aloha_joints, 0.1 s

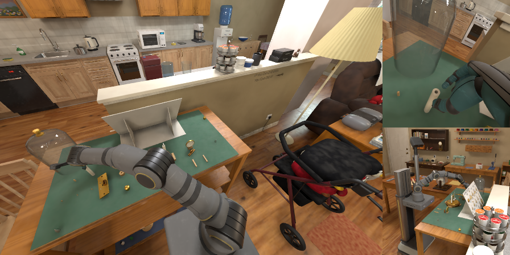R joints -42 50 13 59 -41 36 80, 512 482 111, 0 39 -92, 100 0 0, 14, tips 13 20 105, 13 58 105, 5 36 62. Torso joints 532. Base. Camera 17 129 659, 68 -27 -68, -37 -93 0
[-0.730, 0.873, 0.224, 1.036, -0.708, 0.624, 1.402, 0.18, 0.013, 0.020, 0.105, 0.013, 0.058, 0.105, 0.005, 0.036, 0.062, 0.532, 0.000, 0.000, 0.000]

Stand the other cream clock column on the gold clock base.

[-0.752, 0.920, 0.206, 1.008, -0.720, 0.607, 1.426, 0.11, 0.013, 0.026, 0.104, 0.013, 0.055, 0.105, 0.005, 0.036, 0.061, 0.532, 0.000, 0.000, 0.000]
